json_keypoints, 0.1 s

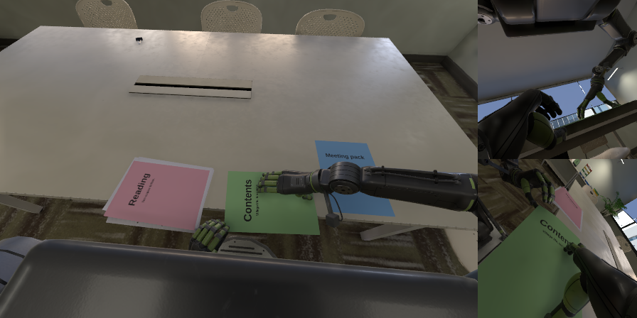R 325 -131 744, 15 0 -99, 10 99 1, 96, tips 16 -37 105, 21 130 107, 4 131 108, -13 131 104, -30 124 84. L 188 56 751, 81 -55 -17, -20 0 -98, 26, tips 15 -27 124, 21 -67 125, 4 -69 125, -12 -69 122, -28 -71 109. Base. Head 5 58. Camera 88 5 1326, 54 4 -84, 8 -100 0
{"right": {"points": [306.4, -131.0, 863.0, 318.7, -188.8, 743.6, 330.3, -73.4, 745.2], "thumb": [15.8, -36.9, 105.0], "index": [20.9, 129.8, 106.6], "middle": [4.3, 130.6, 108.0], "ring": [-12.7, 130.8, 104.2], "little": [-30.4, 124.3, 84.3]}, "left": {"points": [90.0, 122.9, 771.7, 183.0, 56.4, 728.6, 192.5, 56.4, 774.0], "thumb": [15.1, -26.5, 123.6], "index": [20.8, -66.7, 125.1], "middle": [4.0, -69.1, 124.8], "ring": [-12.5, -68.6, 122.0], "little": [-27.7, -71.0, 109.5]}, "base": [0.0, 0.0, 0.000], "head": [0.080, 1.005]}

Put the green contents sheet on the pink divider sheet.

{"right": {"points": [304.6, -133.0, 859.0, 316.2, -189.5, 738.8, 328.3, -74.1, 741.8], "thumb": [20.2, -33.2, 107.2], "index": [21.9, 128.8, 108.6], "middle": [4.1, 130.0, 108.1], "little": [-30.5, 125.2, 83.0]}, "left": {"points": [100.7, 106.2, 771.2, 194.8, 41.0, 728.6, 204.1, 41.1, 773.2], "thumb": [15.1, -26.5, 124.6], "index": [20.8, -67.7, 125.1], "middle": [4.0, -69.1, 125.8], "ring": [-12.5, -68.4, 122.0], "little": [-27.6, -70.8, 109.4]}, "base": [0.1, 0.0, 0.000], "head": [0.079, 1.003]}
